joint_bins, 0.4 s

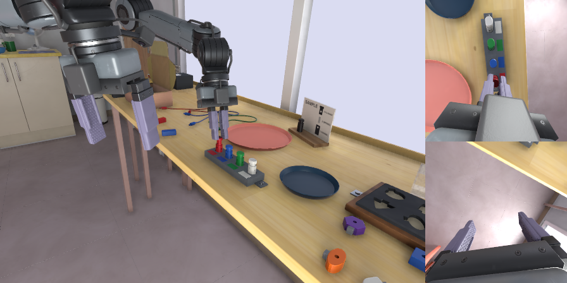R joints 4 -7 -38 94 15 -96 78, 386 39 164, 2 12 -99, 82 56 8, 94. L joints -33 -2 22 111 -41 -57 5, 266 310 65, 30 -9 -95, -27 -96 1, 15. Torso joints 622. Base. Camera 752 -43 312, -75 52 -41, 56 83 1

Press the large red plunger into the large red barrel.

128 128 128 128 128 128 128 255 128 129 125 123 135 131 124 1 128 128 128 128
